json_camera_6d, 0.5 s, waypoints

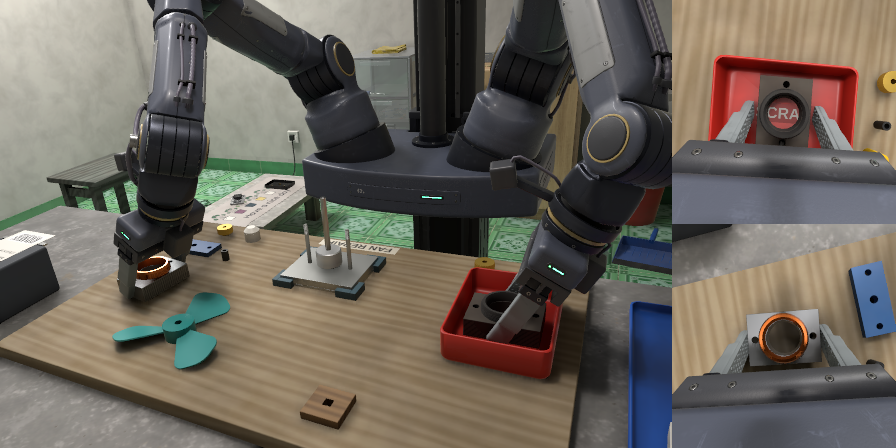R -262 72 776, -31 73 61, 57 -37 74, 80. L 190 101 600, -34 76 55, 43 -40 81, 70. Base. Camera 386, -9 -91 -40
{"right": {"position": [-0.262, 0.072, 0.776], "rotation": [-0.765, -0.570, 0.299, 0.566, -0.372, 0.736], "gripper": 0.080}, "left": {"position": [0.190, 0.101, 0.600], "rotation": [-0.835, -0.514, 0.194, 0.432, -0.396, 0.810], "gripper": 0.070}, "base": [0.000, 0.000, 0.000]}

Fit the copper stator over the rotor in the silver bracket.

{"right": {"position": [-0.261, 0.056, 0.770], "rotation": [-0.758, -0.572, 0.314, 0.579, -0.369, 0.727], "gripper": 0.067}, "left": {"position": [0.191, 0.065, 0.592], "rotation": [-0.844, -0.494, 0.210, 0.432, -0.393, 0.812], "gripper": 0.060}, "base": [0.000, 0.000, 0.000]}
